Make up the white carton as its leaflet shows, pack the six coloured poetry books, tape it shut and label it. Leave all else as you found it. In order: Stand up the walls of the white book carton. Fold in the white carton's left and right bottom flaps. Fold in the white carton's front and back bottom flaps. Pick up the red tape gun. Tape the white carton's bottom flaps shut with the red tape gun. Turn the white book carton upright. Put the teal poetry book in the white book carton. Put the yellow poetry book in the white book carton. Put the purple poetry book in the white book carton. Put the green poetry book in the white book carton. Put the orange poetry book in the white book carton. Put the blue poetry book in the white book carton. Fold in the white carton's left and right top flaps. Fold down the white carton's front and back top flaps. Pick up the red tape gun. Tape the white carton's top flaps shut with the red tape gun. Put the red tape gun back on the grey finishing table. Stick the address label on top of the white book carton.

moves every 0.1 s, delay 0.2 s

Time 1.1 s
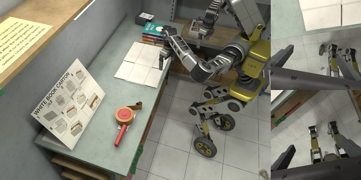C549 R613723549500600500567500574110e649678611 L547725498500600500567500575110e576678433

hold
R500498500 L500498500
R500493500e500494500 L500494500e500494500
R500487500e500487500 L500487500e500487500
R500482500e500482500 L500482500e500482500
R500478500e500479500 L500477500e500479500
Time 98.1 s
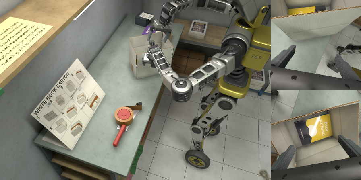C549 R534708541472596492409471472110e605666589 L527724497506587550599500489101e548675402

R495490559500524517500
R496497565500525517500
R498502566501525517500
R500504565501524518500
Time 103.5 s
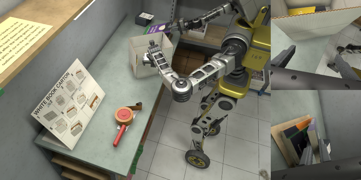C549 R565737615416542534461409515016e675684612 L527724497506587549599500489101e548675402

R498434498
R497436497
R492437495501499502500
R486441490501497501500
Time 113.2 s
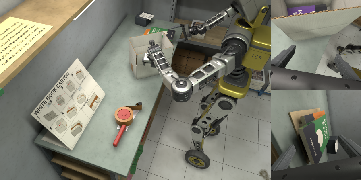C549 R575752618415542531461409514110e682688609 L527724497506587549599500489101e548675402

R482500506e486505501
R491497503
R498494500500500500460
R503487499500500500460
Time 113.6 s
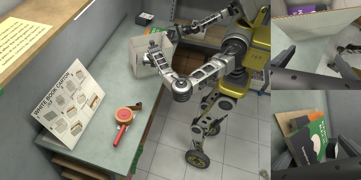C549 R565753622415542531461409514110e674692609 L527724497506587549599500489101e548675402

R505481499500500500460
R505477498500500500460
R505476498500500500460
R504485499500500500463
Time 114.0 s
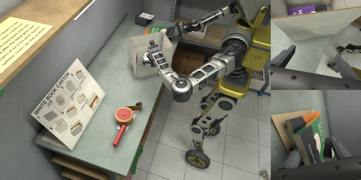C549 R566745622415542531461409514037e676687611 L527724497506587549599500489101e548675402

hold
hold
hold
hold
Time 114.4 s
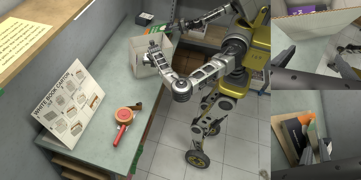C549 R567741621414541531461409514016e678684611 L527724497506587550599500489101e548675402

R499471499
R499442498
R498428499
R497430497
R491431494501499502500
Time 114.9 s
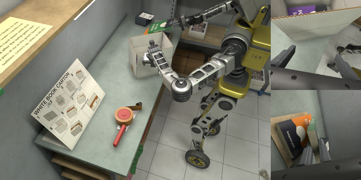C549 R567725621415543531459410515016e682674612 L527724497506587549599500489101e548675402

R484434489501497501500
R472443481500492500500
R462453472500487500500e464496507
R458462463500485500500e459494507
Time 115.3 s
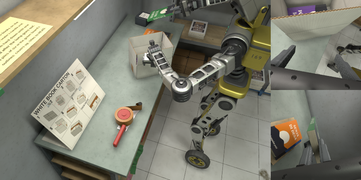C549 R562696617415544528458410513016e678669613 L527724497506587549599500489101e548675402

R461470454500485499500
R470479444500486499500
R480485436500486499500
R490491433500486499500
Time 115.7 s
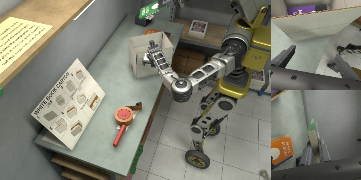C549 R546683602412547510454412506016e664667615 L527724497506587549599500489101e548675402

R495494431500487499500
R496496431500488499500
R496497431500488499500
R496505433501487498500e460497486
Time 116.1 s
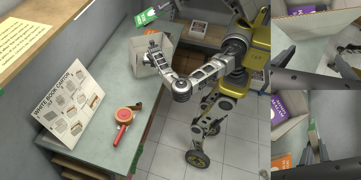C549 R540678568414550489450414495016e643666613 L527724497506587549599500489101e548675402

R497512440501488497500e464499485
R499510465500493498500e479501490
R500503489500497500500
hold
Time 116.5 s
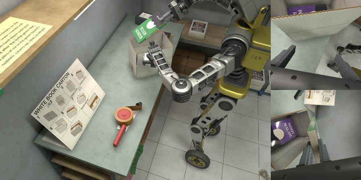C549 R538681543419554476448416485016e630666608 L527724497506587549599500489101e548675402

hold
hold
hold
R500498501
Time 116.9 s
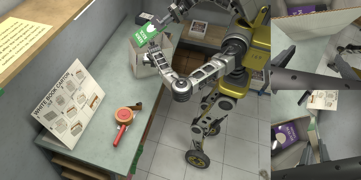C549 R538682540421555474448416484016e628666608 L527724497506587549599500489101e548675402

hold
hold
hold
R494523499502501497500
R488547497505502492500
